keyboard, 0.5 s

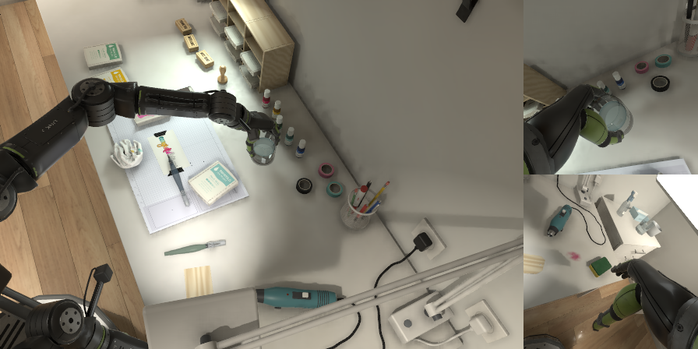R -150 927 143, 0 100 0, 95 0 -32, 96, tips 15 -12 123, 21 106 124, 4 106 125, -13 107 122, -28 104 102. L 92 1047 726, 11 98 -15, -80 -1 -60, 62, tips 16 -13 125, 21 -91 126, 4 -90 125, -12 -85 121, -27 -86 109. Camera 1112, 7 85 52, 100 -9 0

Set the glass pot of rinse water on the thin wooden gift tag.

L> a7 r45 s16 x15 thumb 0 -5 -2 index 0 3 0 middle 0 2 -1
